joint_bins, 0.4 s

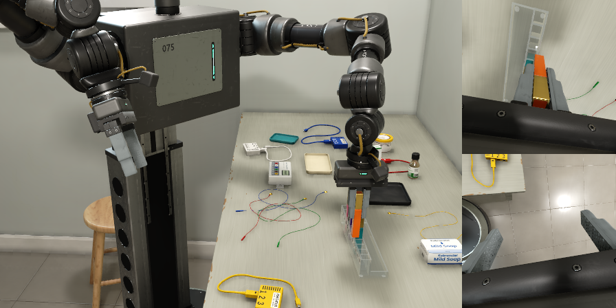R joints -15 132 23 143 -47 1 -65, 419 -349 1122, 43 6 -90, 73 -62 30, 110. L joints 97 13 -112 81 -69 9 -64, 582 124 911, 2 -2 -100, -68 -73 0, 15. Torso joints 747. Camera 1172 -783 1500, -69 61 -39, 67 75 -1

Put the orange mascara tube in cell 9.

128 127 128 128 128 128 127 255 127 128 126 122 129 130 122 0 128
